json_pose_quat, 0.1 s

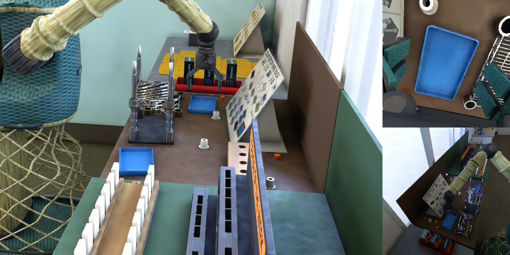R 700 25 98, 0 0 -100, -100 3 0, 105. Base. Camera 746 -2013 753, -4 93 -38, 100 6 5
{"arm": {"position": [0.700, 0.025, 0.098], "rotation": [0.002, -0.698, 0.716, 0.000], "gripper": 0.105}, "base": [0.000, 0.000, 0.000]}

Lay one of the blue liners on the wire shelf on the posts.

{"arm": {"position": [0.696, 0.028, 0.082], "rotation": [0.002, -0.699, 0.715, 0.000], "gripper": 0.112}, "base": [0.000, 0.000, -0.001]}
